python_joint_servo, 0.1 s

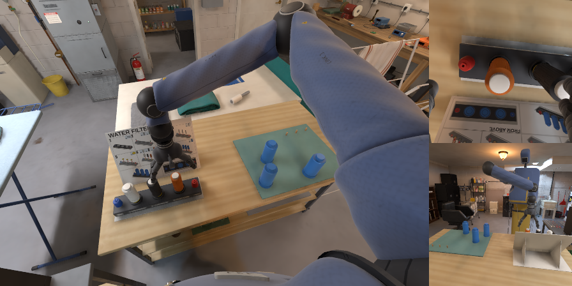R joints 97 10 -112 112 -68 -1 90, 597 92 205, 0 0 -100, -17 99 0, 152, tips 0 -92 177, 15 90 178, -15 90 178. Torso joints 903. Head -9 48. Camera 136 -16 877, 66 -11 -74, -16 -99 0
arm.servo_j([1.695, 0.182, -1.954, 1.955, -1.191, -0.026, 1.579])
arm.gripper.move(0.152)
arm.move_thumb(0.000, -0.092, 0.177)
arm.move_index(0.015, 0.090, 0.178)
arm.move_middle(-0.015, 0.090, 0.178)
torso.move(0.903)
head.move(-0.161, 0.835)

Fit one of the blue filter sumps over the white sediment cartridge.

arm.servo_j([1.700, 0.183, -1.950, 1.959, -1.195, -0.022, 1.583])
arm.gripper.move(0.148)
arm.move_thumb(0.000, -0.083, 0.177)
arm.move_index(0.015, 0.081, 0.178)
arm.move_middle(-0.015, 0.082, 0.178)
head.move(-0.160, 0.833)
